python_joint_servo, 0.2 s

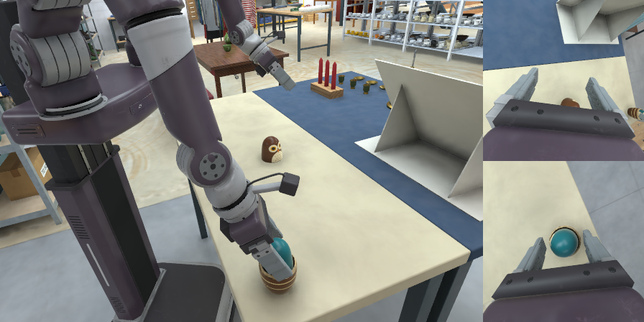R joints 28 42 32 93 113 18 27, 473 -336 82, 42 10 -90, 23 -97 0, 73. L joints 21 6 59 98 -49 -30 -135, 479 256 195, 66 -15 -73, 12 -95 30, 94. Torso joints 842. Base. Camera 509 -697 487, -19 84 -51, 98 16 -10
right.servo_j([0.491, 0.740, 0.558, 1.629, 1.974, 0.319, 0.475])
right.gripper.move(0.073)
left.servo_j([0.359, 0.102, 1.035, 1.705, -0.852, -0.522, -2.355])
left.gripper.move(0.094)
torso.move(0.842)
base.move(0.000, 0.000, 0.000)

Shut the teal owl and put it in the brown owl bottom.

right.servo_j([0.491, 0.744, 0.549, 1.633, 1.965, 0.317, 0.485])
